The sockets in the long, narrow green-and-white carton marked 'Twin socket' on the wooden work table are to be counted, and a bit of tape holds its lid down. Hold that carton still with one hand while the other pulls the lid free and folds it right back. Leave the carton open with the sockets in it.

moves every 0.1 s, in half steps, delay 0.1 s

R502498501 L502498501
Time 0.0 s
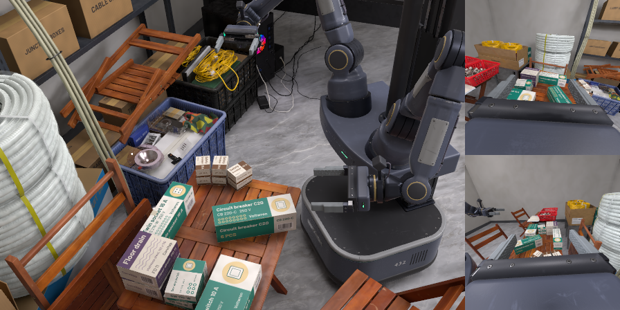C541 R484697605473507404404501528110e558640650 L532710453402512518518502598110e614639480

L500500500
L496504501501500498500
L489512503502502494500
L479520506503504490500
L470528510504504489500
L461538511505504485500
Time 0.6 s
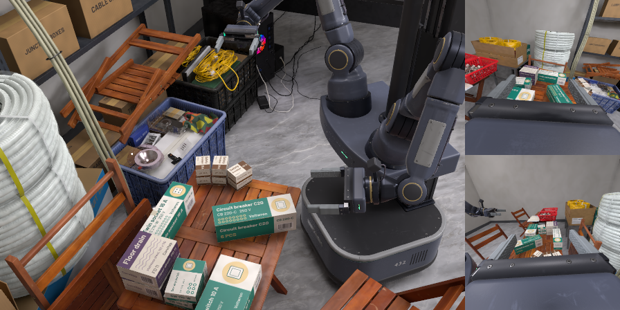C541 R485697605473507404404501528110e558640650 L529712453403515520520500598110e613640478

L452546513503504482500
L444550518503506478500e477518472
L437554522503506476500e474522469
L431558527501504475500e466524467
L425558531499502475500e458526468
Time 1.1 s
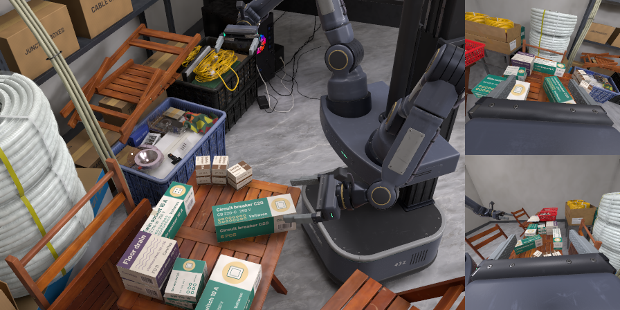C541 R484697605473507404404501528110e558640650 L513726458409533525524491597110e605646469

L421558539497502474500e453528471
L416556543497500474500e446532473
L412552548497496476500e441536475
L408546555494494477500e434540478
L408542562494492479500e430542483
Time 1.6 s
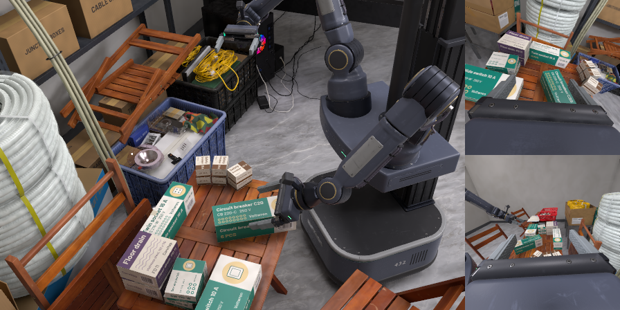C541 R484697605472507404404501528110e558640650 L491742469419553525521488597110e590655462

L409532564493488483500e426544490
L407526570494484486500e421546497
L412516575493480488500e419548504
L419510580495478490500e419550511
L425502581495476494500e419552517
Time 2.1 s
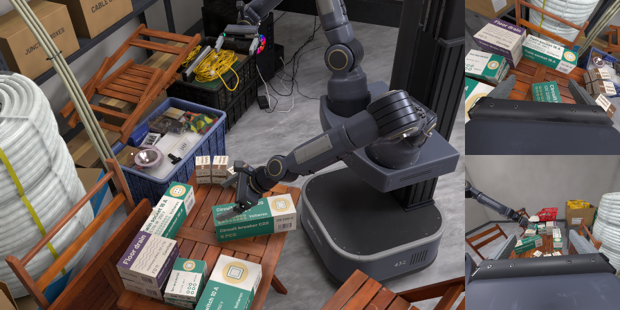C541 R484697605472507404404501528110e558640650 L466749487425565511507491599110e569667461

L435496581497474495500e421552524
L446494582499470496500e422556530
L461498572501466496500e428554536
L474508559504462495500e431556540
L485520543505458491500e436560539
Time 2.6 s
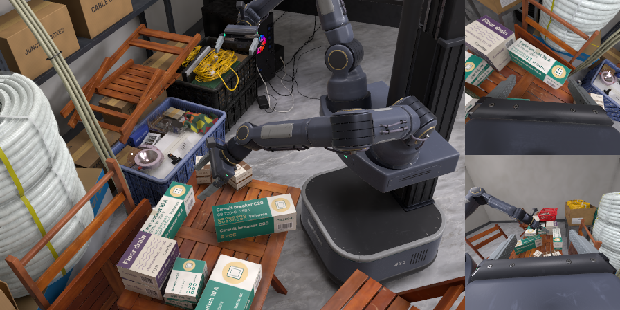C541 R484697605472507404404501528110e558640650 L452749505427568494484492598110e554677467

L496526534505456489500e442562539
L506528527505458489500e450558539
L515528526503458490500e459552540
L520526523501462490500e462550541
L526526523501464490500e467548538
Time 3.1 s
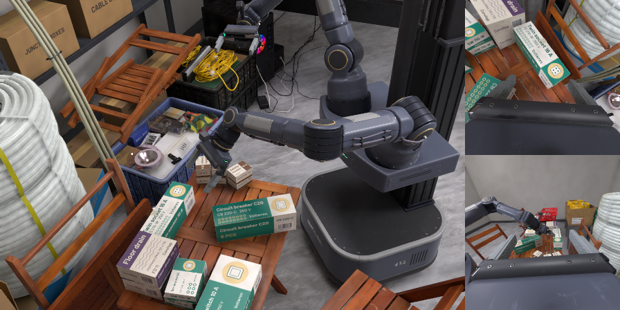C541 R484697605473507404404501528110e558640650 L452757515443576469444491583110e538695479

L530524520501468490500e472544535
L528520517499472491500e477538535
L525518514499476491500e483534528
L524514511498480493500e486526525
L522512509498484493500e490522520
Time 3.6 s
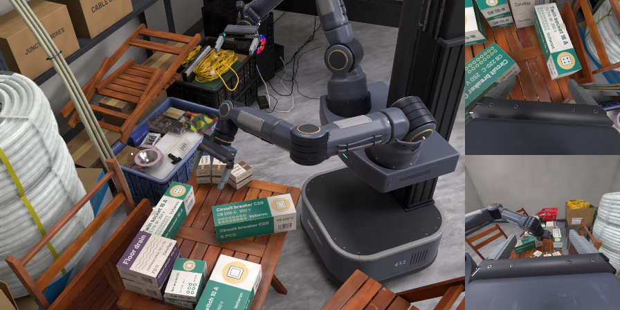C541 R484697605473507404404501528110e558640650 L459763520459580456424497565110e532704487

L517508507499490496500e494514513
L510504503499494498500e495510511
R502498499
hold
hold
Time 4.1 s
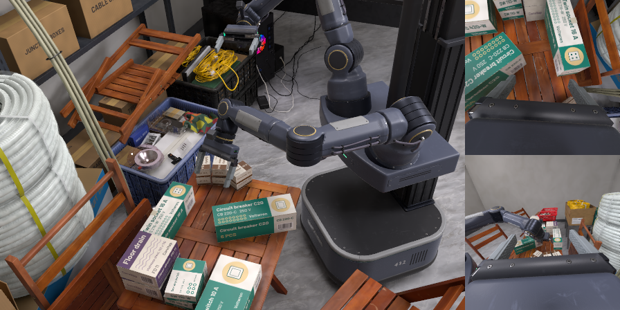C541 R484697605473507404404501528110e558640650 L461764521465581452420500560110e531706489

hold
hold
L502496499
hold
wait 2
R493506488497500495500
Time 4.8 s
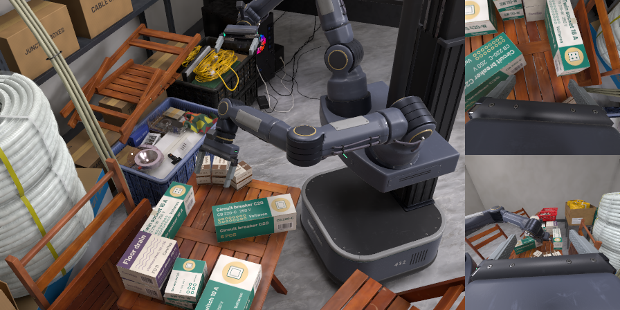C541 R484697605473507404404501528110e558640650 L461764521465581453420500560110e531706489

R481514473496500486500
R464526455494500477500
R453536442492502470500
R447542434490502465500
R447542434490502465500
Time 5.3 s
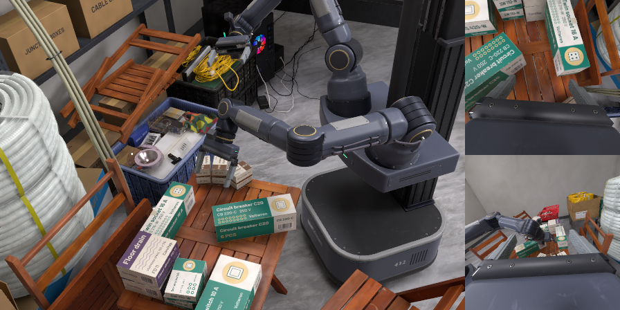C541 R475705593474507404407523527110e546646652 L461764521465581453420500560110e531706489

R446544431490502465500 L502498499
R444542430490502465500
R446542431490502464500
R445542433490502464500
R443542432490502464500
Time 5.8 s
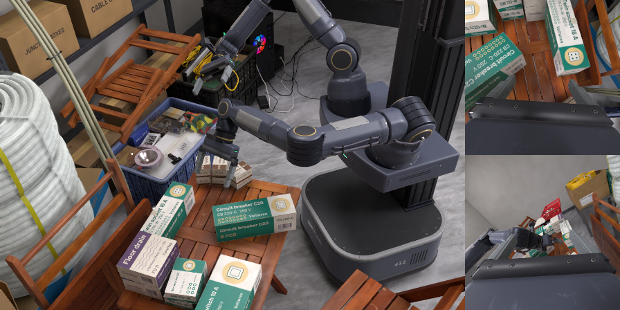C541 R460716576475506403419554524110e528657649 L461764521465581453420500560110e531706489

R443542432490502465500
R445542433490502465500
R446544431490502465500
R445542433490502465500
R444542430488502463500
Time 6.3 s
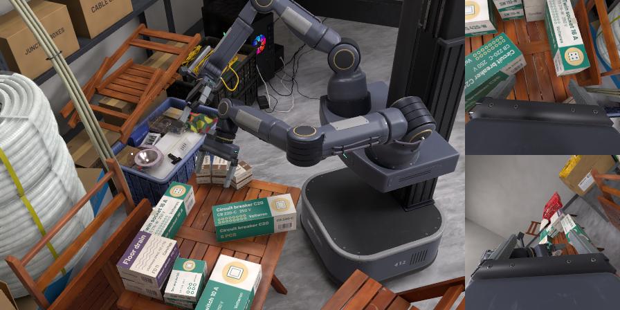C541 R445728558477505403441579518110e511672640 L461764521465581453420500560110e531706489

R443542432490502464500
R443542432490502464500
R445542435490502465500
R446540437489502467500
R447540435491502468500
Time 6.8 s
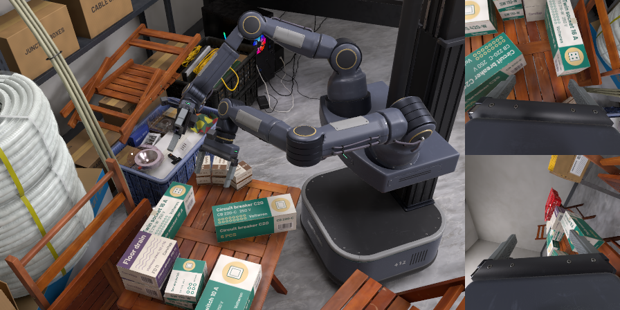C541 R432738542477503403467594511110e502686629 L461764521465581453420500560110e531706489

R449538440491504468500
R449538440491504468500
R452536445490502470500
R462528453492502477500
R474518469496502484500
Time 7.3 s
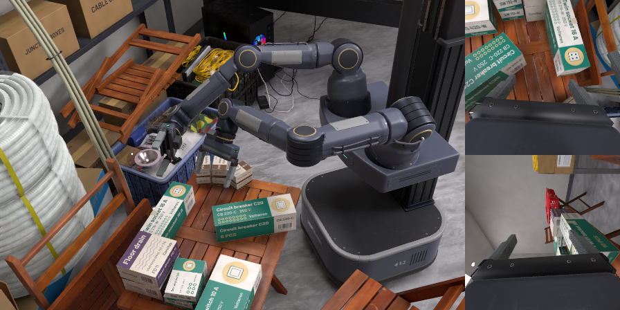C541 R418749525477502403497600503110e496711608 L461764521465581453420500560110e531706489

R488506486499502491500
hold
hold
hold
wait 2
R504496501
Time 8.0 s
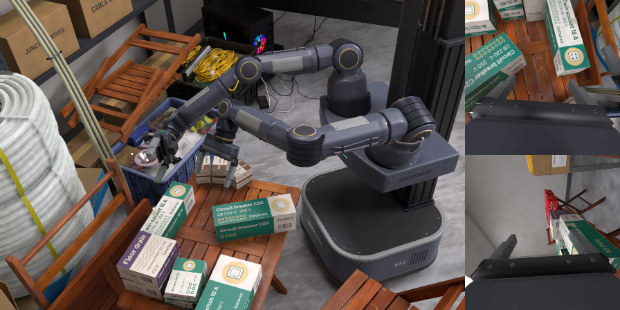C541 R416751523476502403501600502110e496715605 L461764521465581453420500560110e531706489

hold
hold
hold
R507504498 L502500501502500501484
R511514497 L501500502
R516528496 L499498502
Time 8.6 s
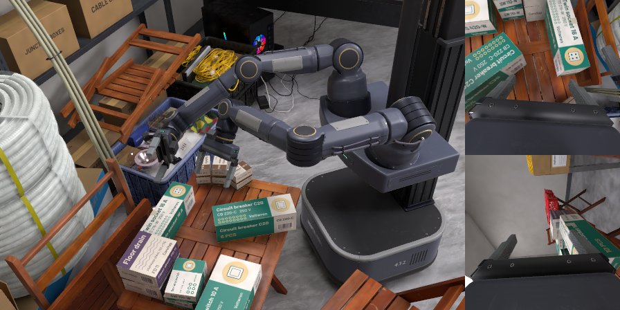C541 R417751523476502403501600502110e496714606 L461764521465581453420500560110e531706489

R520536496500498500500 L499498502
R526534491500494500500
R528522490499490502500
R528510490499486502500 L502498501
R530504490500484500500
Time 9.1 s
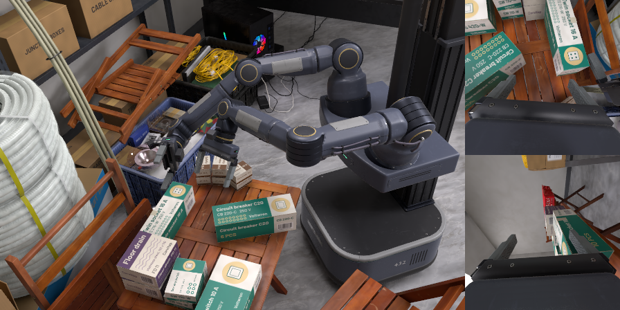C541 R422759522481502402500600502110e497719605 L461764521465581453420500560096e531706489

R530498490500484500500
R532498491500486500500
R530498492500488500500
R529498494500488500500
R528496492500490500500
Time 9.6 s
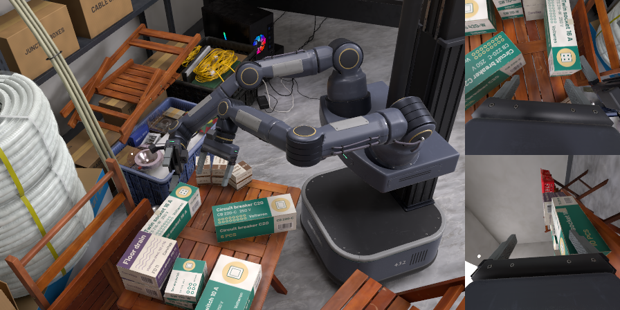C541 R429759519494502400500600502110e497720603 L461764521465581453420500560094e531706489

R526496491500492500500
R526496491500492500500
R523498492500492500500
R519498493500494500500
R514498496500496500500
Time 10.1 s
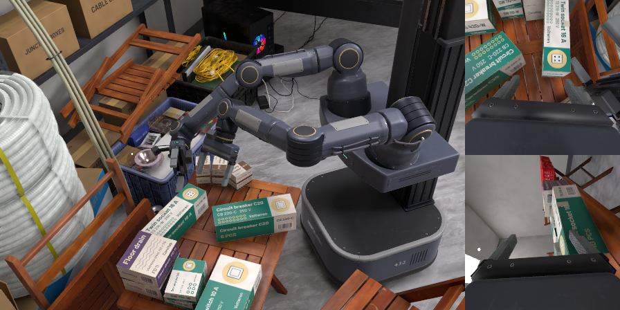C541 R435759518500502400500600502110e497718603 L461764521465581453420500560094e531706489

R509496497
hold
hold
hold
R499498504 L494506500
R491496510500504500500 L484516499500500500497
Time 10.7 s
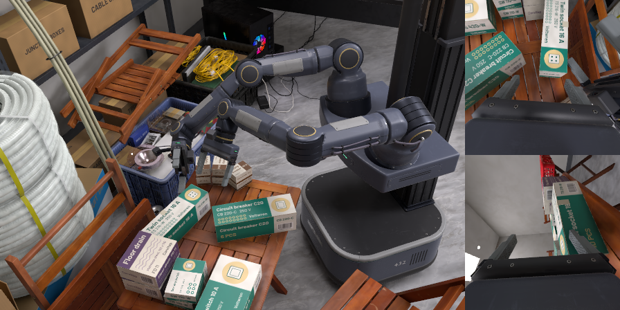C541 R436759517502502400499600502110e497718603 L461764521465581453420500560094e531706489

R482496518500508500500 L471530499
R479494521498508499500 L465538498
R480494519500508500500 L463546493
R486496512500506500500 L467546486
R494496506 L474544482
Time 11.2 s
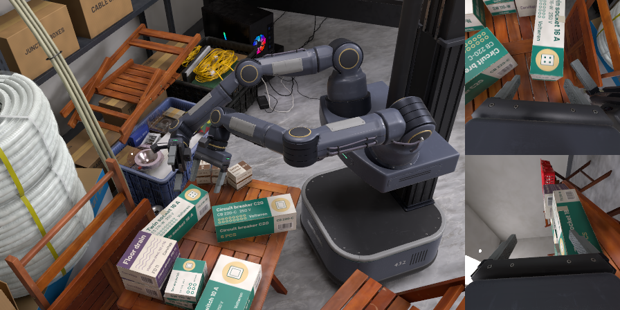C541 R431758521496502400500600502110e496717605 L453774520465581453420500560091e529713495

L482540478500500500497
L486532479
L489528482
L493516488
L498512493
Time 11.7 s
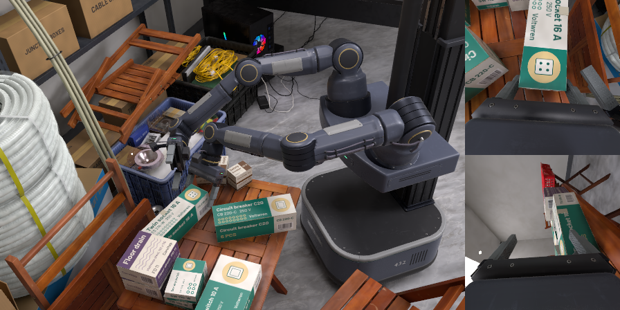C541 R431758522496502400500600502110e496718605 L448783515466581453420500559088e529718496

hold
L501500498
hold
L501498498499500502460
L502498501499500502460
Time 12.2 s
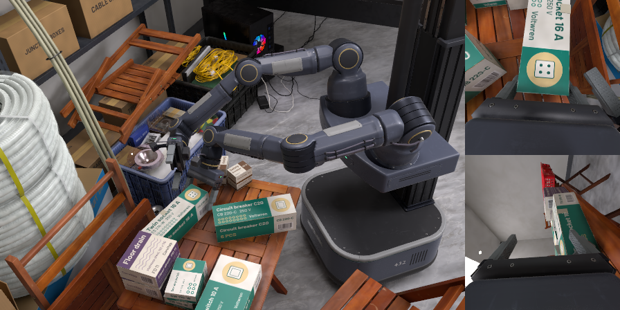C541 R431758522496502400500600502110e496718605 L447784515465581453420500560088e529718496

L502498501500500500460
hold
hold
L502498501500500500460
L502498501500500500490
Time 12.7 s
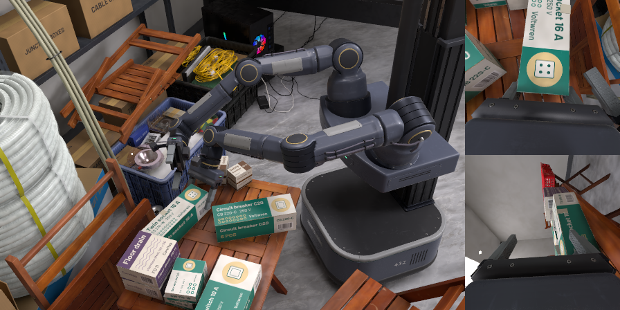C541 R431758522496502400500600502110e496718605 L447784515465581453420500560070e529718496

L502498499502500501490
L502498499502500501490
hold
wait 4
R504498499 L502498501
R506498500500498500500 L501496502500500500500
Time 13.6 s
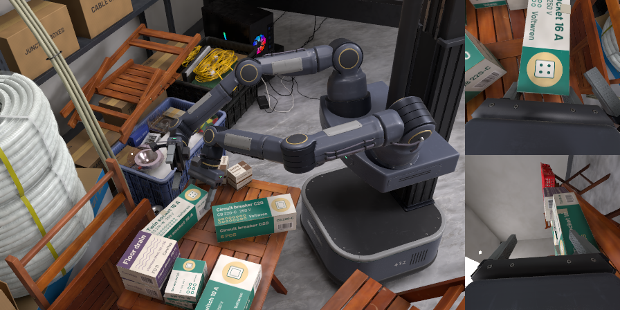C541 R431758522496502400500600502110e496717606 L448784515465581453420500560070e529718496

R511498504500496500500 L505494504500502500500
R515498505500494500500 L506492506502506501500
R519498506500492500500 L508492509500508500500
R519498506500492500500 L509494511499510502500
R519500508500492500500 L510494514499510502500
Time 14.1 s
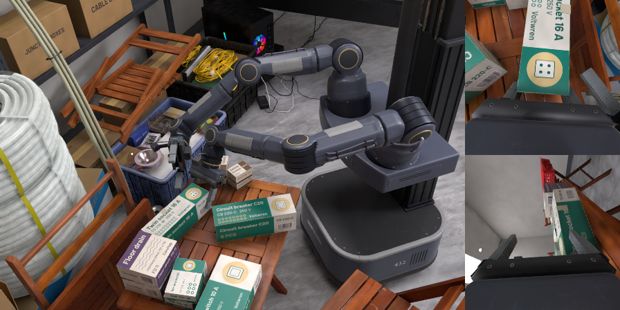C541 R434758522501502400500600502110e496717606 L449784516464582455422500563070e529717494

R519500506500492500500 L511492512499510502500
R519500506500492500500 L511492512499510502500
R519498506500490500500 L512494510497512503500
R521498506499490502500 L512496510497510503500
R521500506499492502500 L510498509497508503500
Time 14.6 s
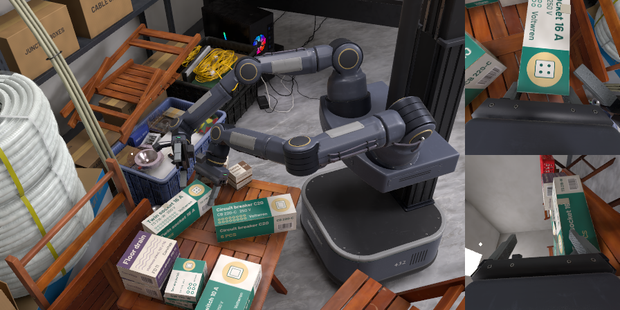C541 R438759524508502400500600502110e496717607 L452784519459582459429500570070e530716490

R517498505500494500500 L506498506
R513498504500494500500 L503500503498502501500
L501498502498502501500
R504500501 L501498502499502502500
hold
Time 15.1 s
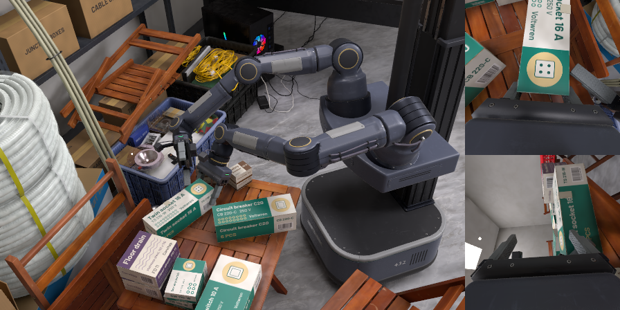C541 R441759525513501401500600501110e496717607 L452784521458581459431500572070e530716490

hold
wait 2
R507498496500496500500
R511498491502492501500
R511498491 L499496502
R509496492500498500500 L499496504
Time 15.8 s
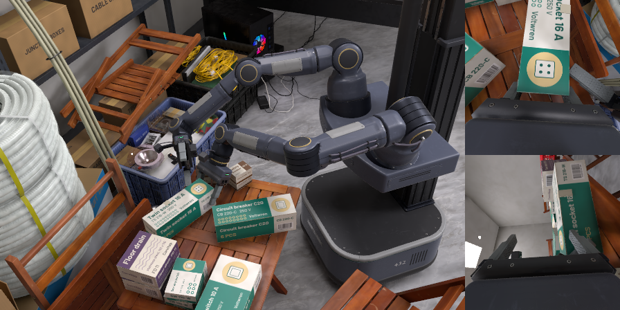C541 R442759524516502401499600502110e496718606 L452784521458581460431500572070e530716490

R510494495 L498496506
R511490493 L496496505
R511484491 L496498505
R511478491
R512476489 L498502506
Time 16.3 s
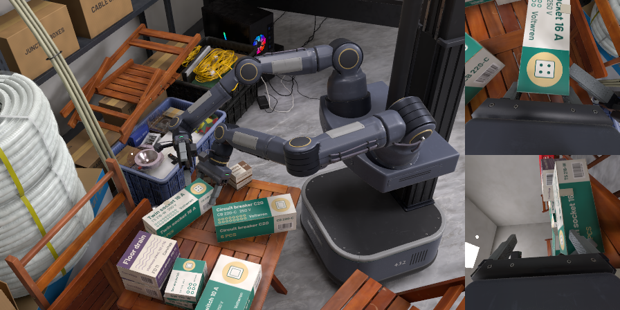C541 R442758524515504401498600503110e496715606 L452784521457581460430499572070e530716490

R511476491 L498506506
R511476491 L500508506
R512472489 L501512504
R510468488 L501516502
R510466488 L501518502
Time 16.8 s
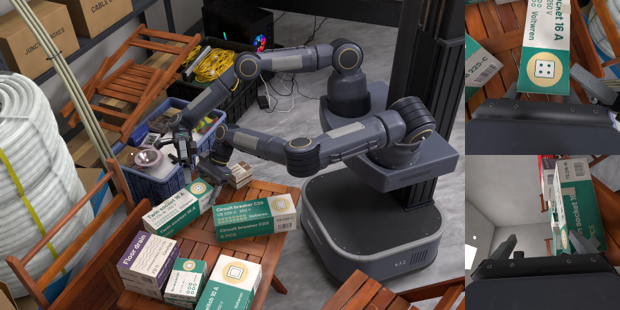C541 R442756524515506401497600505110e496712607 L452784521456581461430497572070e531716490

R510464488 L502522501
R510462488
hold
hold
L504524499
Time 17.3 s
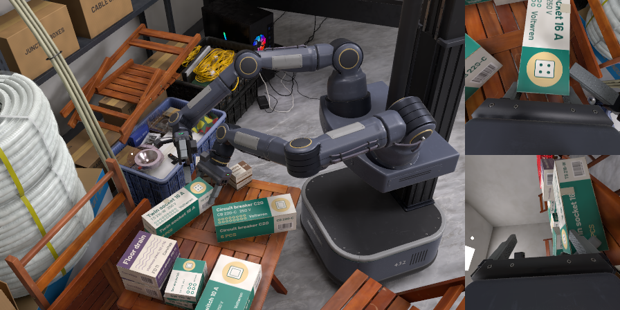C541 R442756524515507401497600507110e496711607 L451784521454580461431495572070e531716489

hold
hold
R510464488 L504526499
R510462488
hold
L504528499
R508462488
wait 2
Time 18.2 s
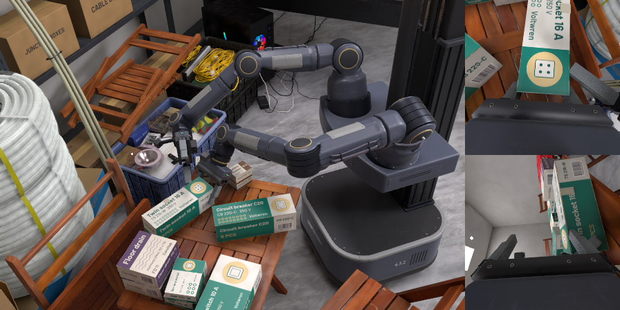C541 R442756524515508401497600507110e496710607 L451784521454580461431495572070e531716489

hold
hold
hold
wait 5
R510460488
hold
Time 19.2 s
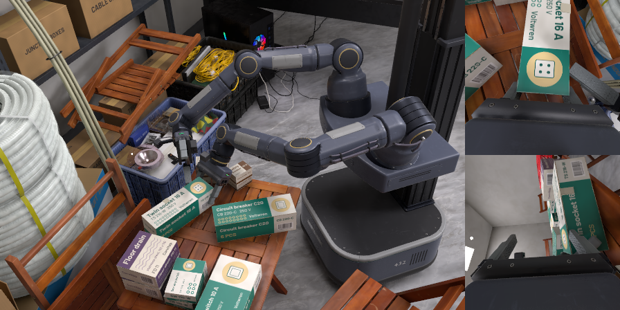C541 R442756524515508401497600507110e496710607 L451784521454579461431495572070e531716489

hold
L504530499
R508460488
hold
hold
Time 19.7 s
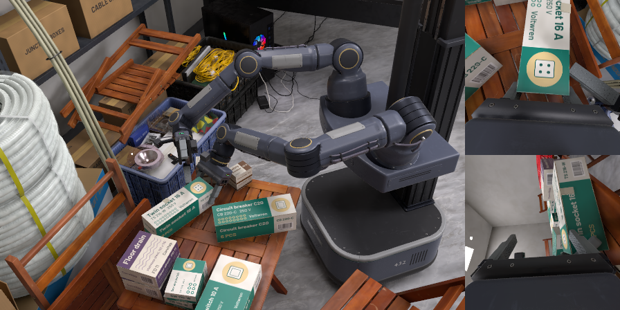C541 R443756524515508401496600507110e496710607 L451784521453579461431495572070e531716489

hold
hold
hold
hold
hold
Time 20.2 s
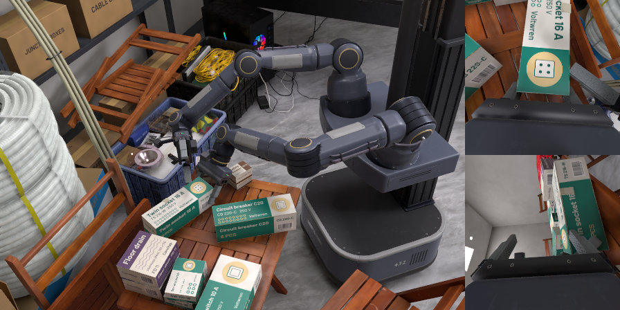C541 R442756524515508401496600507110e496710607 L451784521453579461431495572070e531716489

hold
hold
hold
hold
R510458488
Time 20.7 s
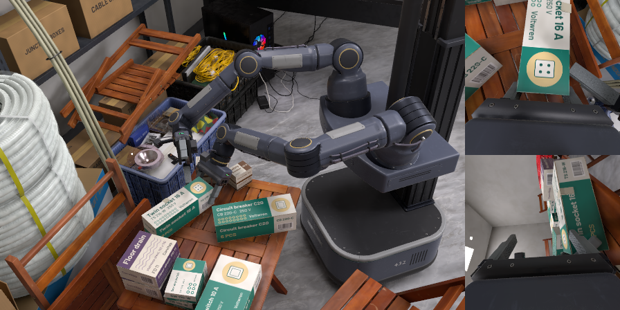C541 R442756524515508401496600507110e496710607 L451784521453579461431495572070e531716489

hold
hold
hold
hold
hold
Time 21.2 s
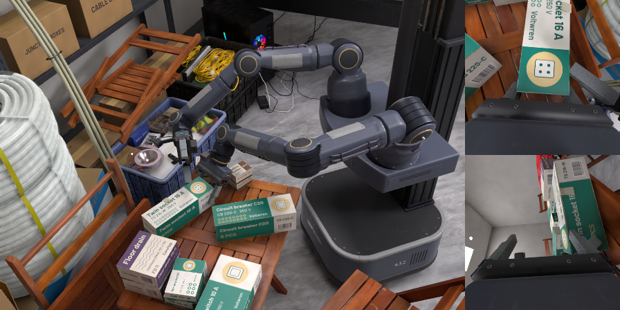C541 R443756524515508401496600508110e496710607 L451784521453579461431494572070e531716489

hold
hold
hold
hold
hold
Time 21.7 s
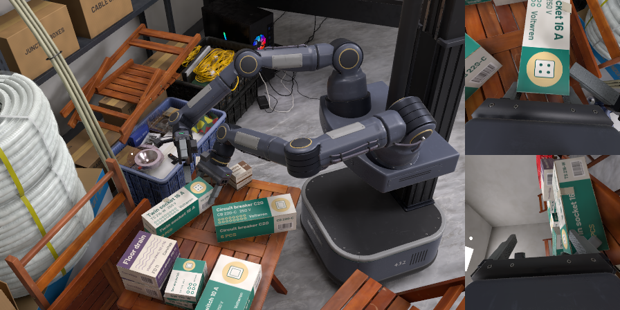C541 R443755524515508401496600508110e496710607 L451784521453579461431494572070e531716489

hold
hold
hold
hold
hold
